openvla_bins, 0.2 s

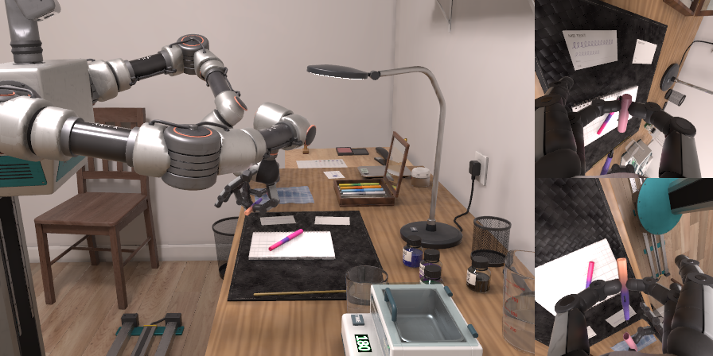R -41 79 1284, -23 91 35, -92 -32 22, 4, tips 0 -12 129, 23 78 145, 0 10 131, -23 78 145. L 10 34 1449, 66 74 13, 74 -64 -19, 7, tips 0 14 127, 23 -78 145, 0 -11 131, -23 -88 141. Base. Camera 1300, -3 -96 -28

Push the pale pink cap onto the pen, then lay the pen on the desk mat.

128 128 128 128 128 128 0 128 128 128 128 128 128 128 128 128 128 128 128 127 132 112 126 158 127 0 128 128 128 128 128 128 128 128 128 128 128 128 128 128 128
